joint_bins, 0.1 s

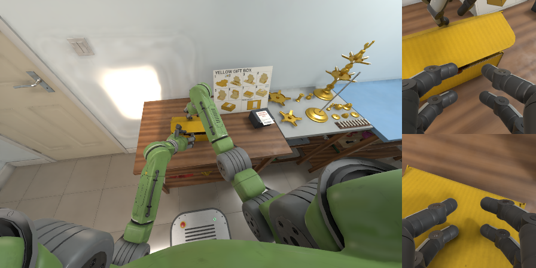R joints -15 9 59 45 33 -105 123, 663 -44 935, 43 11 -90, 26 -97 0, 26, tips 18 -20 147, 18 21 147, -18 21 147, -18 -21 147. L joints -19 -43 62 96 33 -75 98, 499 6 942, 67 -42 -61, -53 -85 1, 26, tips 18 21 147, 18 -21 147, -18 -21 146, -18 21 147. Torso joints 686. Base. Head -8 55. Camera 103 -9 1522, 57 -8 -82, -14 -99 0

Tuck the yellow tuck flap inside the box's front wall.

128 128 128 128 128 128 128 52 128 128 128 128 128 128 128 128 128 128 128 128 127 129 129 128 128 127 130 52 128 128 128 128 128 128 128 128 128 128 128 128 128 128 128 128 128 128
